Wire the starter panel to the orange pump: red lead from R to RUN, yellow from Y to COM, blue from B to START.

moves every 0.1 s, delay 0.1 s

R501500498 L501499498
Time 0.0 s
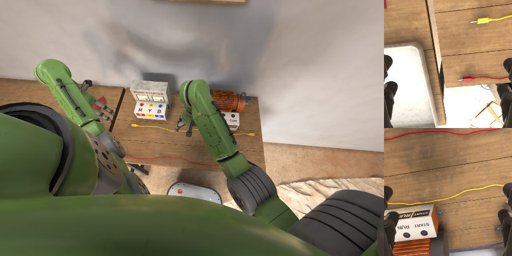C565 R501656322500600500403500523126t518426647i518574647m482574647r482426647e537609254 L388656343500600500597500477126t518574647i518426647m482426647r482574647e434610281

B496502502
B485506507
B471511513
B458516519
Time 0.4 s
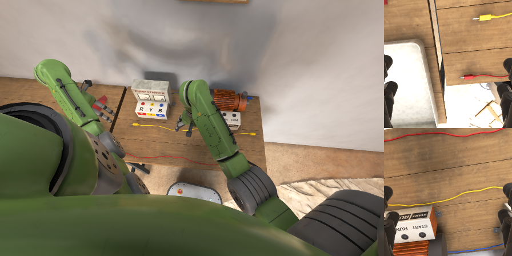C565 R500656321500600499403500523126t518426647i518574647m482574647r482426647e536609253 L387656341500600499597500477126t518574647i518426647m482426647r482574647e432609280

B449519523
B443522525
B443522525
B447521524
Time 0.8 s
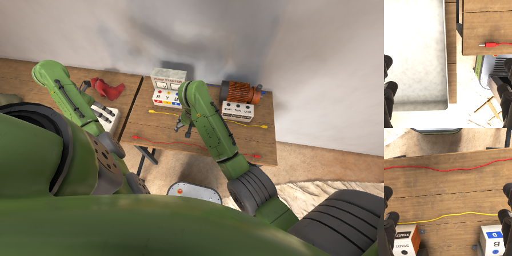C565 R500655321500600500403500523126t518426647i518574647m482574647r482426647e539609256 L387656342500600500597500477126t518574647i518426647m482426647r482574647e436610284

B454517521
B465513516
B479508510
hold
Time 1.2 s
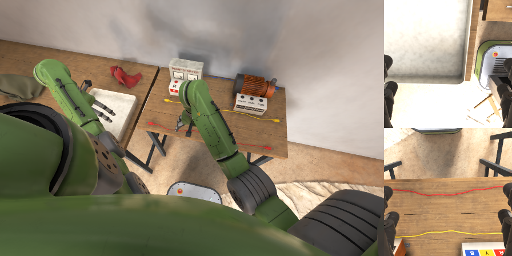C565 R501656322500600500403500523126t518426647i518574647m482574647r482426647e538609256 L387656343500600500597500477126t518574647i518426647m482426647r482574647e434610284

L503501502
hold
hold
hold
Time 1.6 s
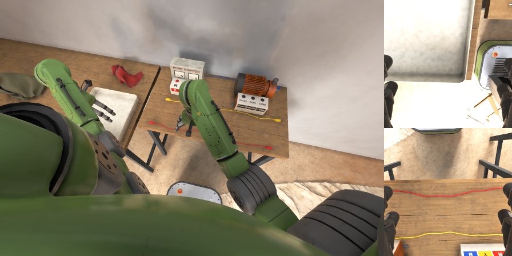C565 R500656321500600499403500523126t518426647i518574647m482574647r482426647e535609253 L387656342500600499597500477126t518574647i518426647m482426647r482574647e432609280

hold
hold
hold
R502501501
